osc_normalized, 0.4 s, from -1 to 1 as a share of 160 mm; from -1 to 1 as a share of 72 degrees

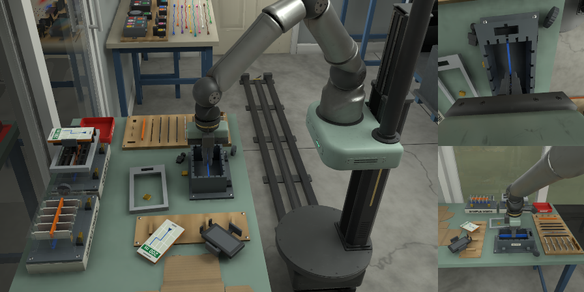R 521 286 912, 0 0 -100, -100 0 0, 2. Base. Camera 571 1276 1674, -7 -81 -58, -100 8 1

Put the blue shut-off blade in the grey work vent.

[0.001, 0.000, -0.100, 0.000, 0.000, 0.000, 1.00, 0.000, 0.000, 0.000]
